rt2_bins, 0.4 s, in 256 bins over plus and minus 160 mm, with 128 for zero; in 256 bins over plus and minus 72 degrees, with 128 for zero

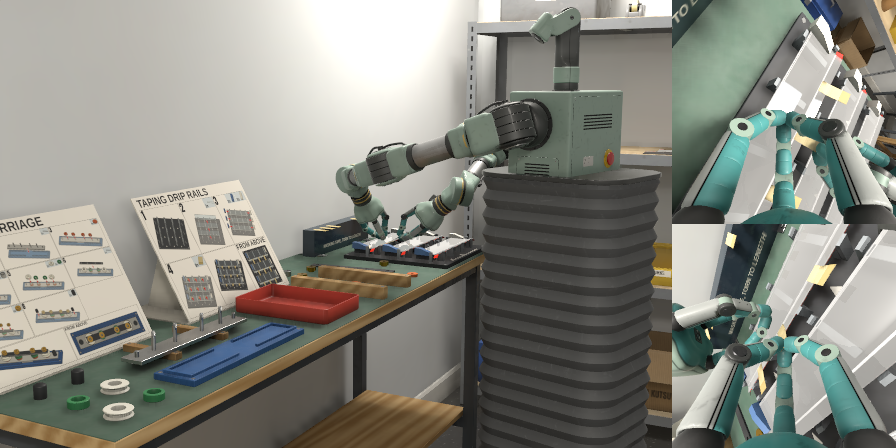R 565 -14 43, 78 16 -61, -60 -12 -79, 0, tips 0 -8 146, 6 4 146, -6 4 146. L 635 2 36, 2 -60 -80, -11 -79 60, 0, tips 0 9 147, 8 0 146, -4 -3 145. Base. Camera -1115 2051 505, 68 -72 -16, -73 -69 0

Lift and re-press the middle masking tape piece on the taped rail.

0 130 128 134 128 128 128 255 128 128 128 128 128 128 128 128 128 128 128 128 128 128 128 255 128 128 128 128 128 128 128 128 128 128 128 128
